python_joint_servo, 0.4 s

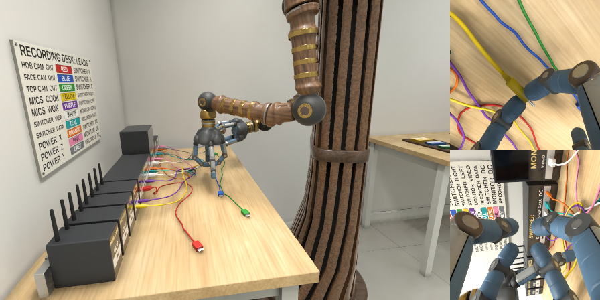R joints -60 -39 12 107 -116 -21 -6, 456 -50 170, 85 50 -16, -46 56 -69, 29, tips 0 -25 179, 24 0 179, 0 24 179, -25 0 179. L joints -19 -15 3 113 1 -98 41, 410 153 74, 0 0 -100, -91 -42 0, 6, tips 0 12 161, 116 0 177, -1 -13 161, -115 0 177. Torso joints 601. Base. Camera 40 1211 436, 26 -93 -25, -96 -27 -3
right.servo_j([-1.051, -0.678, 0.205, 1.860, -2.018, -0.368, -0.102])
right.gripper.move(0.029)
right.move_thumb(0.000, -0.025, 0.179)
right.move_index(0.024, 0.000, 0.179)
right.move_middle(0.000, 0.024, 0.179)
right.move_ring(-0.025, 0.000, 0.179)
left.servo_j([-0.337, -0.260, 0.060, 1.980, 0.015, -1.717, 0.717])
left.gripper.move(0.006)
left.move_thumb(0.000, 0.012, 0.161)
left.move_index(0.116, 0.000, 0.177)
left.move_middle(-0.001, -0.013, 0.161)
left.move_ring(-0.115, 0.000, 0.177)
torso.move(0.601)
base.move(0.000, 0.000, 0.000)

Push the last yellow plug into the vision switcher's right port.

right.move_index(0.025, 0.000, 0.179)
right.move_ring(-0.024, 0.000, 0.179)
left.servo_j([-0.370, -0.238, 0.113, 1.975, 0.028, -1.735, 0.404])
left.gripper.move(0.000)
left.move_thumb(0.000, 0.008, 0.158)
left.move_index(0.117, 0.000, 0.176)
left.move_middle(0.000, -0.006, 0.156)
left.move_ring(-0.115, 0.000, 0.176)
